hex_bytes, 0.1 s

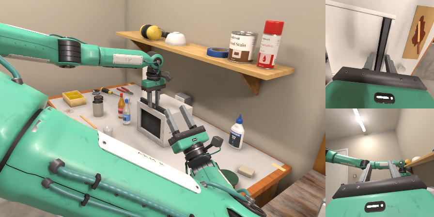R 55 325 709, -44 -65 62, 82 0 58, 49. L -21 473 1112, 3 100 -4, -76 0 -64, 33. Camera 660, 2 41 91, 100 -5 0

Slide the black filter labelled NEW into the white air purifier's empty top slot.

8018007FF8008008008D17FF8058007F8800802B30
